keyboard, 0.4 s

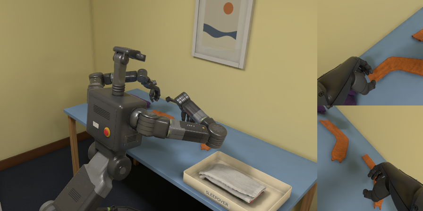R 194 820 1627, 0 100 0, 53 0 85, 39, tips 15 20 124, 21 74 125, 4 74 125, -12 75 121, -28 77 109. L -4 803 1950, 0 100 -1, -71 -1 -70, 22, tips 16 -30 123, 21 -66 124, 4 -70 124, -13 -72 122, -28 -73 109. Base. Camera 1721, 1 40 92, 100 -3 0

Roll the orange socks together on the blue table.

R> a25 f18 w58 q7 x1 L> d10 f24 w27 q1 z11 thumb -1 7 2 index 0 -4 1 middle 0 -1 1
